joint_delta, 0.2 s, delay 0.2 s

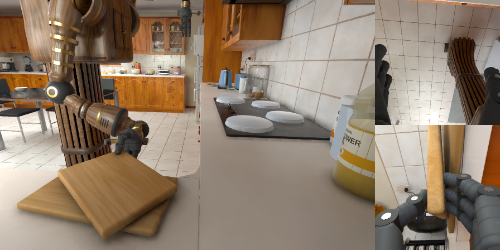R joints -17 8 88 -84 -87 -71, 316 -528 935, 5 -100 2, -1 -2 -100, 14, tips 0 -16 144, 23 15 147, 0 15 146, -23 16 146. L joints -3 147 115 -37 67 -76, 435 371 1379, 0 0 -100, 0 -100 0, 126, tips 0 76 145, 23 -74 147, 0 -74 147, -23 -74 147. Torso joints 912. Camera 542 -1003 1195, -6 95 -31, 100 7 2

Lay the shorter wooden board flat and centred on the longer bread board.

R508500484519472517486t500531481i500481491m500483493r500484494 L501499501499501501500
